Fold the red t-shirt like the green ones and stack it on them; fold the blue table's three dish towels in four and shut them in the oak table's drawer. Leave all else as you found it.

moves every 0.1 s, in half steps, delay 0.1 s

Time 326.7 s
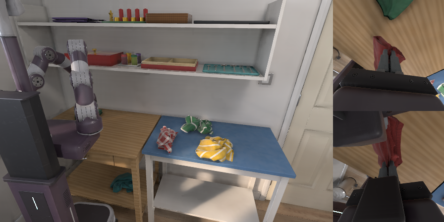C525 R366640548490596526587496548007e386527495 L353639570504600507587493549008e328538519

R490494534515480493500 L472496525515478491500
R488494539515482493500 L470496527515478491500
R487494543515482493500 L471496529515480491500
R489496544515480493500 L473496531515480491500
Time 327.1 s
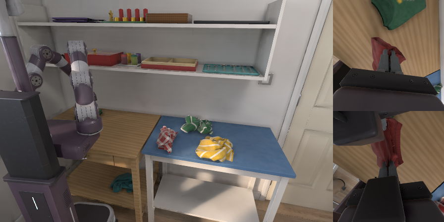C525 R363639556490593534579487560007e385528497 L347639576508598518578483561008e324536519

R488496549515480495500 L473496533515478491500
R488494549515482495500 L474496535515478491500
R488494551515482493500 L474496535515480491500
R489494553515480493500 L474498535517480491500
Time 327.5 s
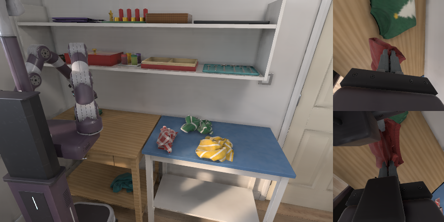C525 R361639567488590542569477569007e383531502 L341638584511595529566471569008e320536520

R487494553515480495500 L474498537517478491500
R487494555515480495500 L474498537515478491500
R489494555515482495500 L476496539515478491500
R489494555515482493500 L478496538514478489500
